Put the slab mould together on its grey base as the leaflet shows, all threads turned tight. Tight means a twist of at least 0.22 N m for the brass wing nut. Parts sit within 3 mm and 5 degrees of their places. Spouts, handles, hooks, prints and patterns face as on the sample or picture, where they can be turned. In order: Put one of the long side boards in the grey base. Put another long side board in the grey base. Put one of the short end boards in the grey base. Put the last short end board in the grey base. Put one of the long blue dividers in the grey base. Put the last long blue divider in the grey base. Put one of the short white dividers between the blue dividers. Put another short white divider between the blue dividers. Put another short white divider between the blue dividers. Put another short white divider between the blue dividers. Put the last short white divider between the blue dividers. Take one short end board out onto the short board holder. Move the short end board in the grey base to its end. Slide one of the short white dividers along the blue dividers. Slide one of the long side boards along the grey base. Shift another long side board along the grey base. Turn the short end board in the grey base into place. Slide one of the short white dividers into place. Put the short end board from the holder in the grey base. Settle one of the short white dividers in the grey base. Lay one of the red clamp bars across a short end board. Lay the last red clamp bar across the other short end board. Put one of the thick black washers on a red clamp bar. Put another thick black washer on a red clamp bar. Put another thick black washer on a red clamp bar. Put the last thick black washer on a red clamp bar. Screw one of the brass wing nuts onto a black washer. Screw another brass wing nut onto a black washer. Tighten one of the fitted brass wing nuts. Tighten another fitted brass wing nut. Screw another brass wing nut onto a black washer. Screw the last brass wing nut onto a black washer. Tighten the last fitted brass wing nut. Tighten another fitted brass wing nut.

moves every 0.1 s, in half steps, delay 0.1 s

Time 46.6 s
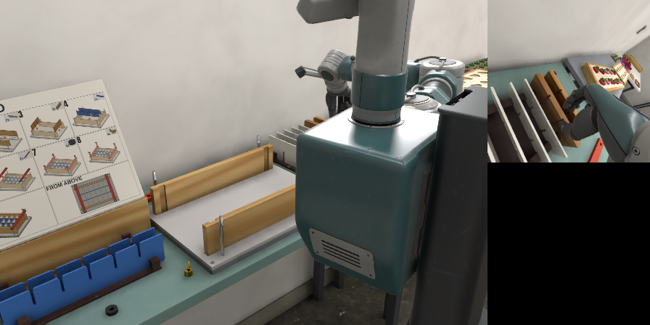C526 R568641616501600499544500590025t515527624i524566625m506567625r490540566l478539560e608587527

R525506547502550499500e413494531
R519508534502538499500
R514504525504526501500
R509508510502514499500
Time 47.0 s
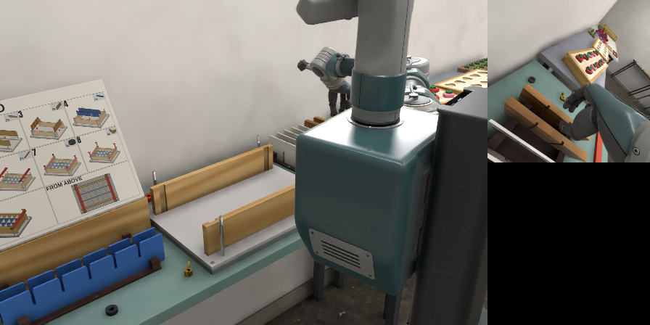C526 R573642627500600500573500568025t515527624i524566625m506567625r490540566l478539560e592586534

R504506501500506500500
R499504498
R499500496
hold
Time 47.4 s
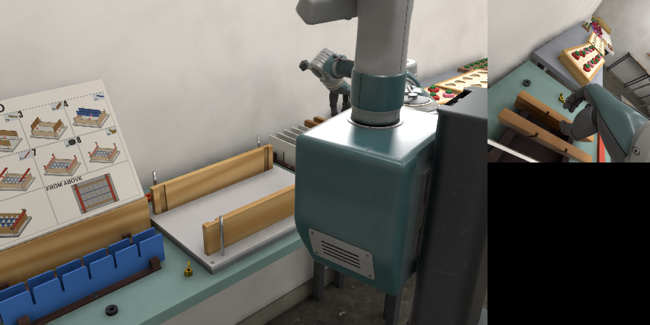C526 R575644629499600500578500563025t515527624i524566625m506567625r490540566l478539560e587588535

hold
hold
hold
R501502496
R501506496
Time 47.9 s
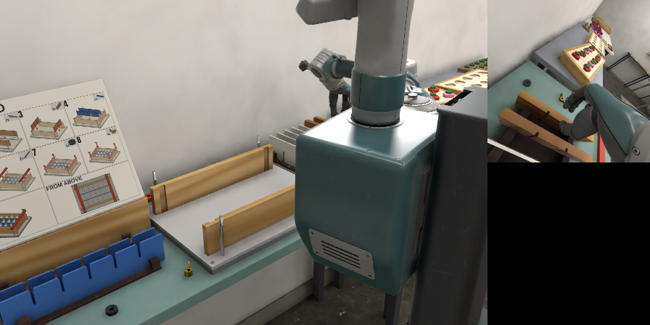C526 R575644629499600500578500563025t515527624i524566625m506567625r490540566l478539560e587588535

R501512496
R501518496
R503522495502502499500
R502524493
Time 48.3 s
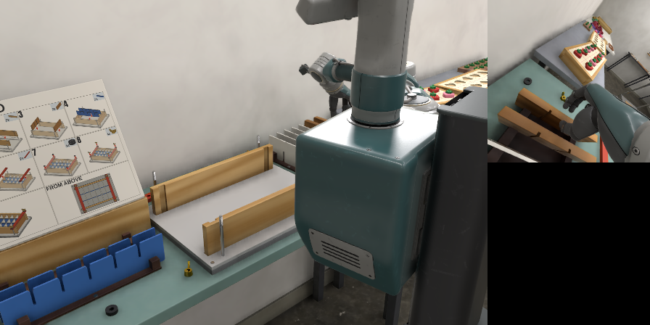C526 R575648629500600500578500563025t515527624i524566625m506567625r490540566l478539560e587589535

R500522494
R501520496
R501514496
R500508494
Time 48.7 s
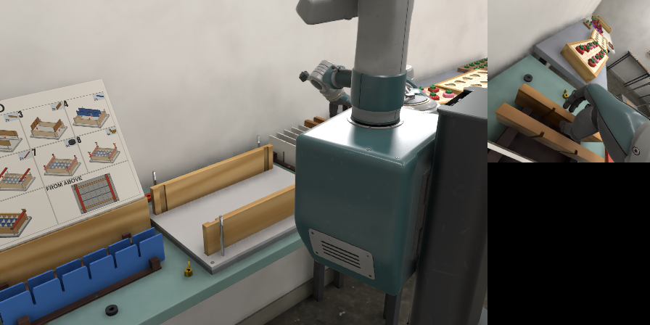C526 R575653629500600501578499562025t515527624i524566625m506567625r490540566l478539560e586591535

R500504494
R501500496
hold
hold
hold
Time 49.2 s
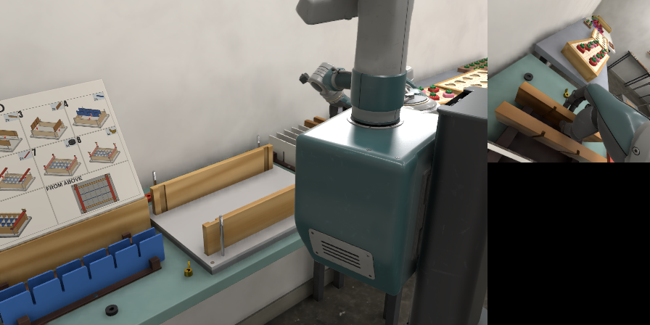C526 R575654629500600501578500562025t515527624i524566625m506567625r490540566l478539560e586592535

hold
hold
R500496494
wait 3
Rt500508500i497492500m498493500
hold
hold
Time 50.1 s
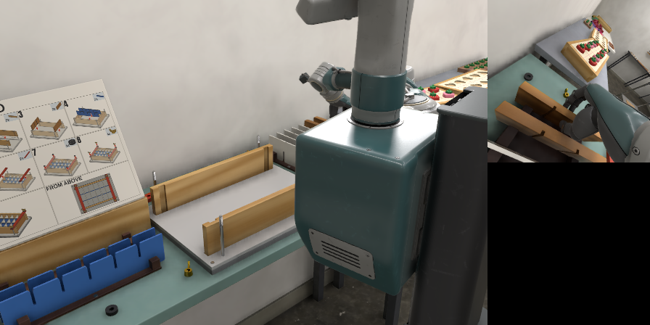C526 R575654629500600501578500562022t515529624i523565625m505566626r490540566l478539560e586592535

Rt501505500i499496500
Rt501507499i499494499m500497499
Rt501510499i499492499m500496499
Rt501512498i500491498m500495498
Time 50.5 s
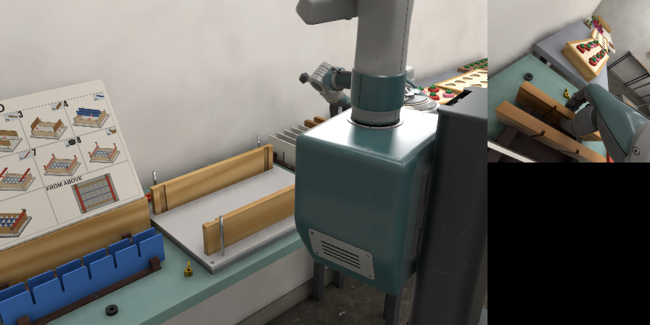C526 R575654629500600501578500562013t515533625i521560626m504561626r490540566l478539560e586592535

Rt501514497i500490497m500495498
Rt501516495i500491497m500494498
Rt501516493i500494497m501494497
hold
hold
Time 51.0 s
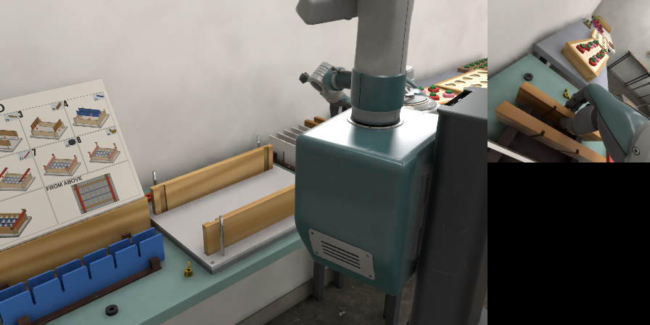C526 R575654629500600501578500562011t515533625i521559626m504560626r490540566l478539560e586592535

R501492496t498503500i499497499m500499500
R501486496t498504500i498495499m499498500
R501474496t498506500i498493498
R500460494t499509498i499491497m499496498
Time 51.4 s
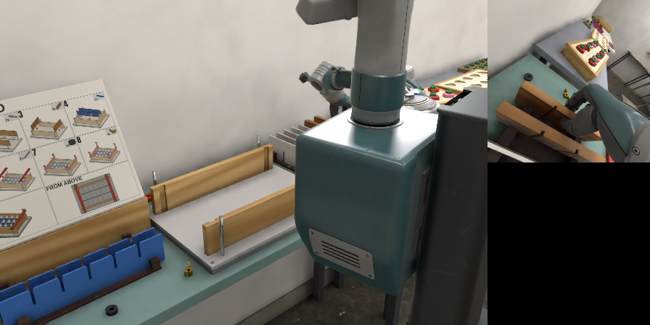C526 R575653629500600501578500562013t514532625i521560626m504561626r490540566l478539560e587591535

R500440494t501512497i500491497
R498424494t501515494i501490496m500496497
R495418491500494500500
R486418483500488500500
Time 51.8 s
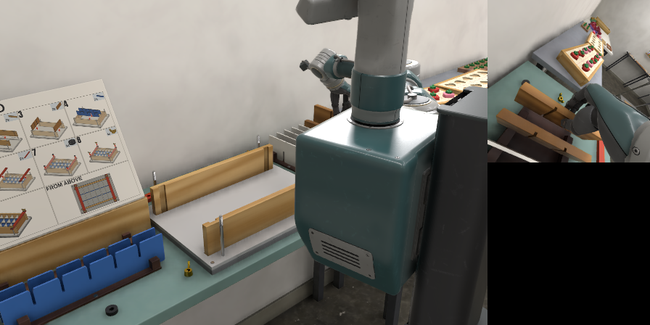C526 R575641629500600501578500562012t513533625i520559626m503560625r490540566l478539560e589587534

R476430470500480500500t500505499i500500501m502499501
R463444455500470500500t501508498m503499501e547480483
R449462438500456500500t502511498m503498501e559484479
R437478428499446498500t502513497i499496498m501495499
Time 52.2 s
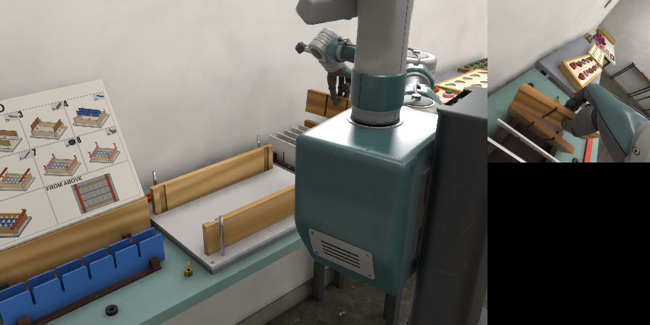C526 R570627623500600501568499573013t513533625i521560627m505562626r490540566l478539560e598582532

R431486421500442500500t503513497m499493498
R427488420498440501500m498490496
R427490420498440501500
R427492420498440501500
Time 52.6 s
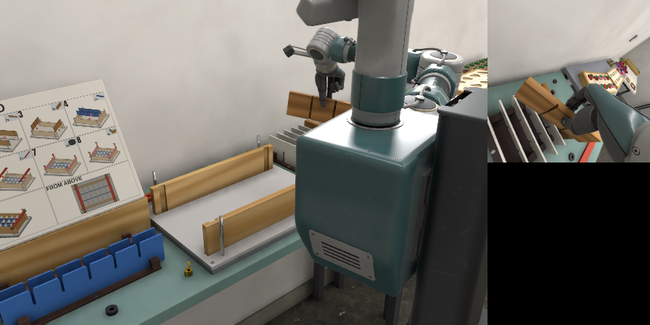C526 R556623607500600502532498595012t515535625i521562626m505561627r490540566l478539560e610582526

R427494420498440501500
R427494420498440501500
R428496418498442501500
R428498418498442501500
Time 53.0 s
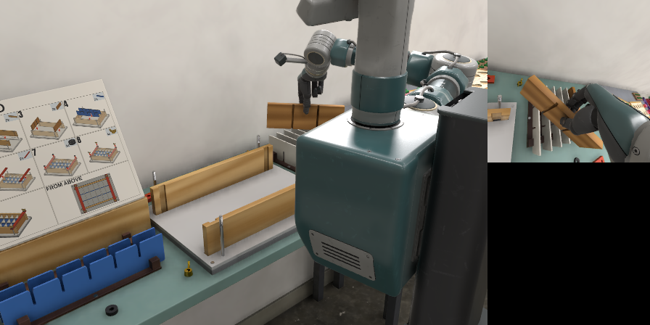C526 R540622590501600501487499599011t516535625i520562626m504559626r490540566l478539560e615583524

R427502420498442501500
R427504420498444501500
R427504420499444503500
R429504420499444503500e485496507
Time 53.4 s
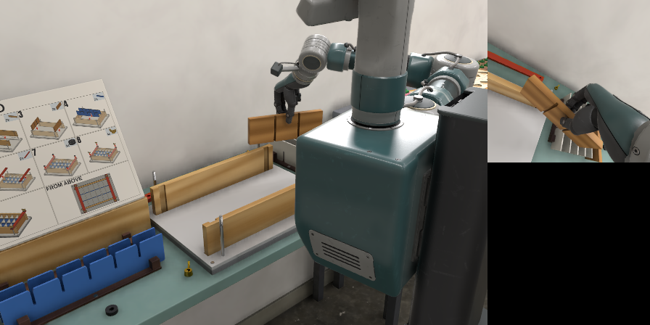C526 R524623573501600501447500585011t516535625i520562626m504559626r490540566l478539560e615584524

R430506419498446501500e478494511
R428504418500446500500e469494516
R429504420500444500500e462494518
R429502420498444501500
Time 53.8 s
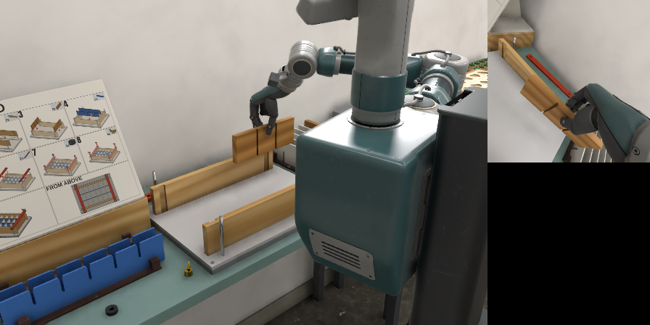C526 R508624556500600501417500556011t516535625i520562626m504559626r490540566l478539560e610583527

R429502420498446501500
R429502420498446501500
R429498420499446503500
R429498420499446503500
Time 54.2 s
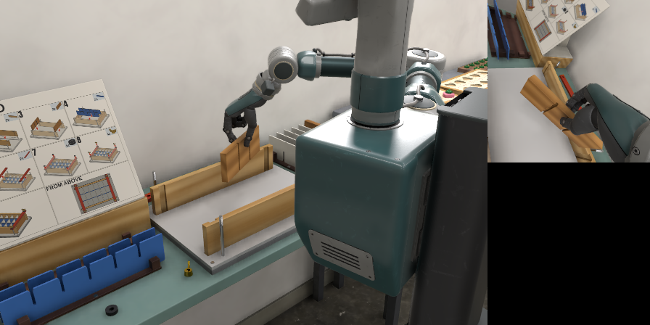C526 R493625539500600500401500517011t516535625i520562626m504559626r490540566l478539560e598582532

R430496417500446500500e422494518
R430496417500446500500e417496516
R430496419499446503500e411504511
R434500422498448501500e408508506
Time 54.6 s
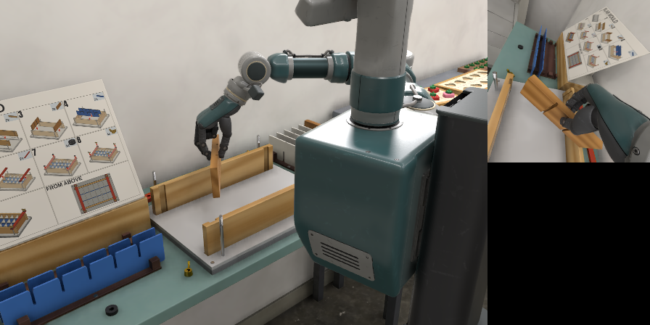C526 R477625521500600500403500476011t516535625i520562626m504559626r490540566l478539560e581581536

R440504431500456500500e416504501
R450506442501464502500
R466508458501472502500
R479510473498482501500
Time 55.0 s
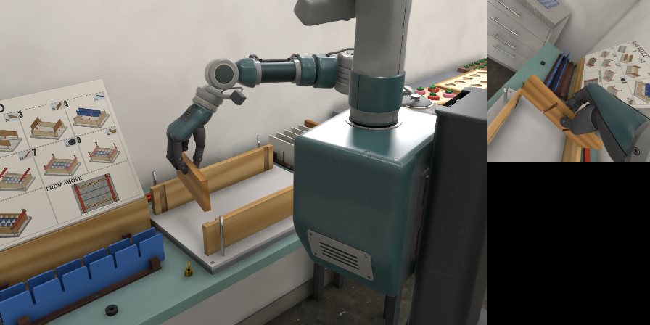C526 R464626507500600500417500445011t516535625i520562626m504559626r490540566l478539560e563582536

R489508487498492501500
R498506492
hold
hold
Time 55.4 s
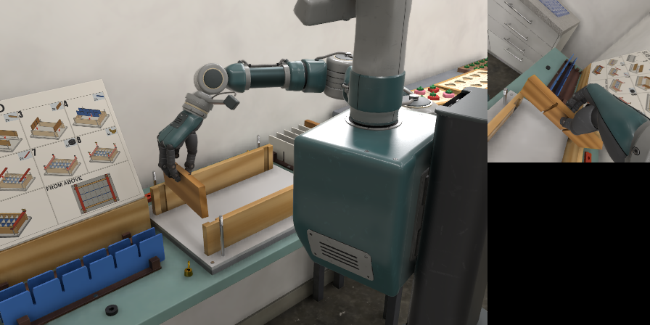C526 R461628503499600499422499438011t516535625i520562626m504559626r490540566l478539560e558584536

hold
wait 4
R499500498
hold
hold
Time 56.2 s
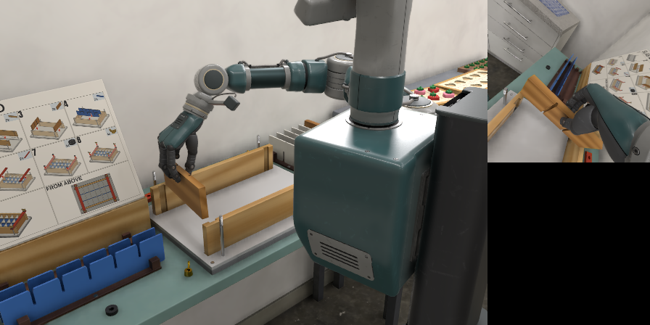C526 R461628504499600499422499438011t516535625i520562626m504559626r490540566l478539560e558584536

R501498497
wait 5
R499498498502498499500
R499500498503496501500
R501500497503494501500
R501502497503492503500
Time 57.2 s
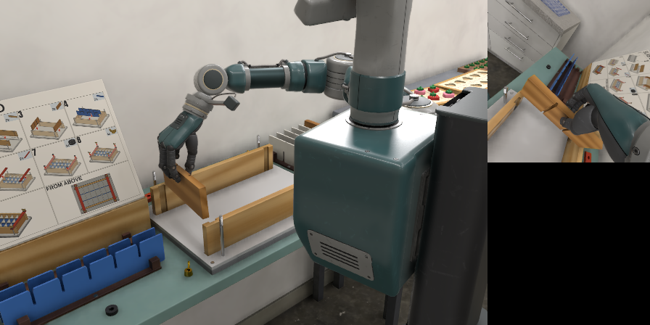C526 R460628504499600500423499437011t516535625i520562626m504559626r490540566l478539560e558584536

R501502497503490503500
R501502497503490503500
R501500497501490504500
R501502497503490501500
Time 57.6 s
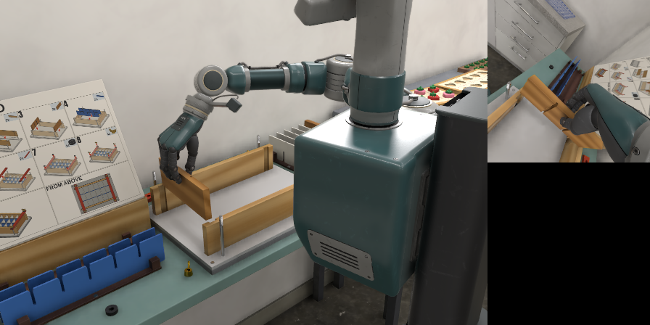C526 R461629504497600502427499432011t516535625i520562626m504559626r490540566l478539560e558585536

R501502497503492501500
R499502498503492503500
R499504498503492503500
R501506497
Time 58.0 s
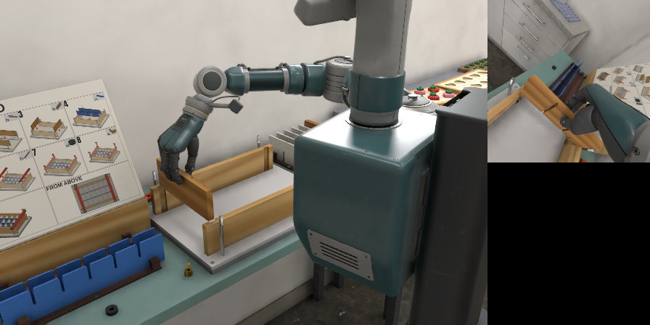C526 R461630504495600503432499427011t516535625i520562626m504559626r490540566l478539560e557586536

R501508496500498500500
R501508496
R499508498
R499510498
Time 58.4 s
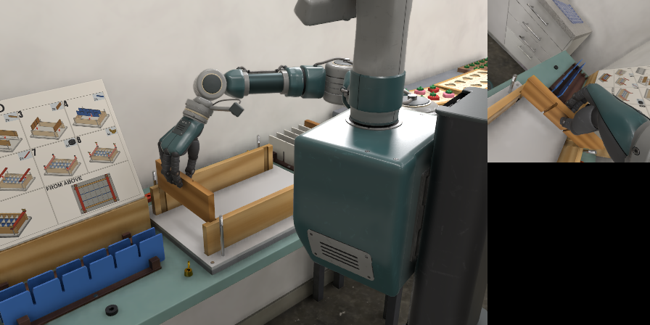C526 R461632504494600503434499425011t516535625i520562626m504559626r490540566l478539560e557588535

R501508497
R501506496
hold
hold
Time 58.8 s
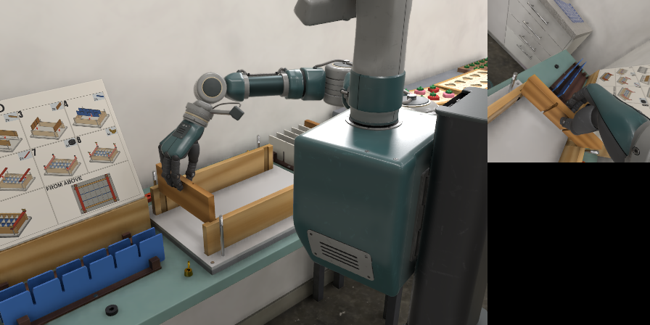C526 R461634504494600503434499425011t516535625i520562626m504559626r490540566l478539560e557589535

R501498497
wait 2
R499504498
R499512498
R499522496
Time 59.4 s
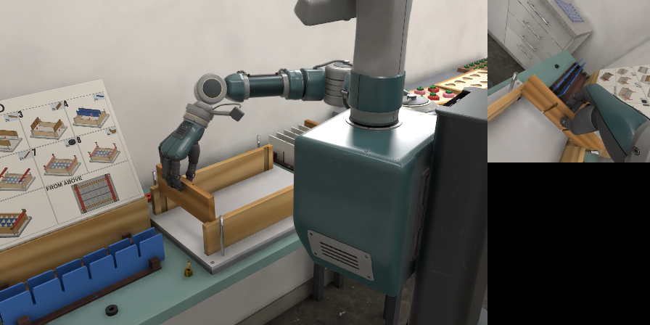C526 R461634504494600503434499425011t516535625i520562626m504559626r490540566l478539560e557589535

R501530496e502510499
R501536497e502512499
R501538497500502500500e497514499
R499536498
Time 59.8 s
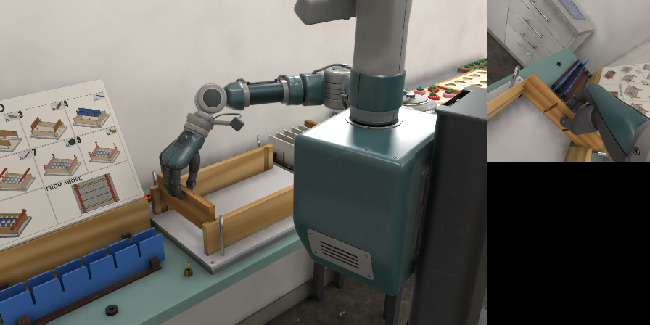C526 R461641504494600503434499425011t516535625i520562626m504559626r490540566l478539560e557591535

R499532496
R501526496
R501516497
R501508497
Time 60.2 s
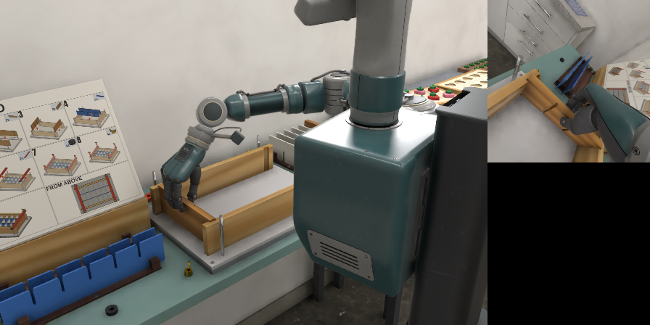C526 R461648504494600503433499426011t516535625i520562626m504559626r490540566l478539560e557594535

R501504497
hold
hold
Rt499500499i500497499m500500499
Rt499500500i500499500m500499500
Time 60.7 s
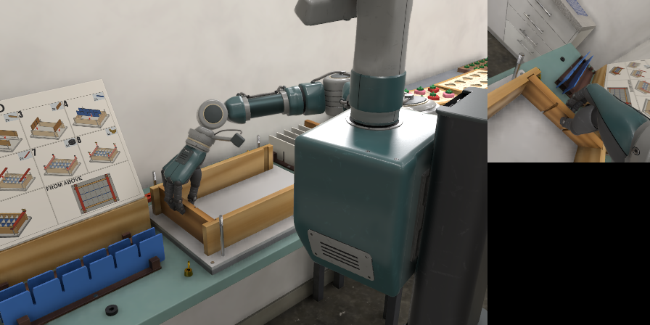C526 R461649504494600503433499426011t516535625i520562626m504559626r490540566l478539560e557595535

Rt500499500i500501500m500501500
R501500496i500502500m500502500
R501496496t500499500i500503500m500503500
R499490496t500498500i499503500m500503500
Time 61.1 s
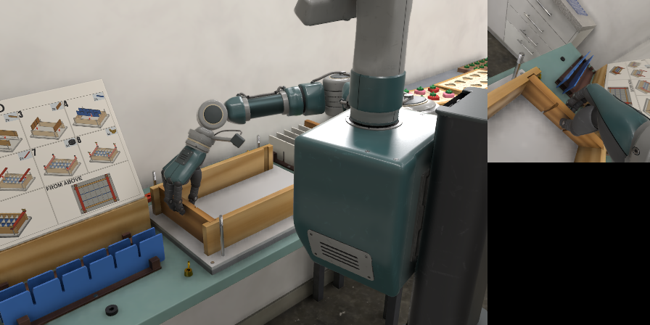C526 R461650504494600503433499426015t516532625i520563626m504561626r490540566l478539560e557595535

R499478498t500493500i501506500m500506500
R502466499t499494499i502503499m501505499
R508456506500506500500t499497499i503501499m502503499
R515452514500514500500
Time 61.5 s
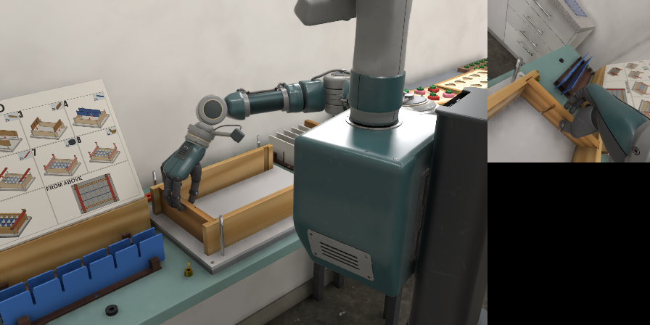C526 R461646504495600503433499426025t516527625i521568626m504566626r490540566l478539560e558593535

R530458528500526500500i501499500e546472506
R542468541498536501500i501499500m501500500e569476506
R557482555496548501500e589486501
R567492565498556501500e599490496
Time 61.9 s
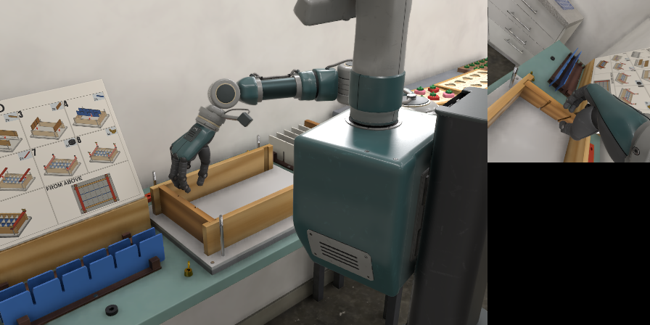C526 R467637511495600504421498439025t515527624i523567625m506567625r490540566l478539560e568588536

R570498570498560501500e599490490
R568500571496562501500e591492484
R568500571496562501500
R570502570497562499500
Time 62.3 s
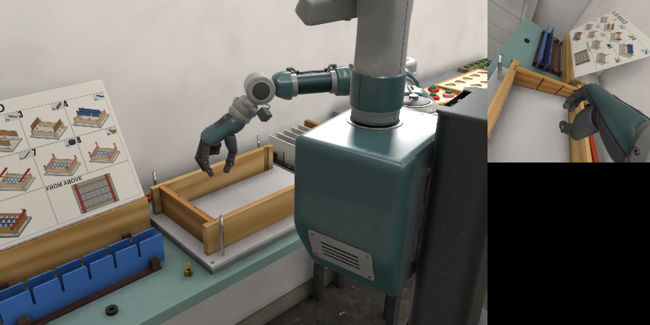C526 R482636526495600503402496480025t515527624i524567625m506567625r490540566l478539560e589586534

R570502570497562499500
R570504570498562501500
R569504573498562501500
R569504573498562501500
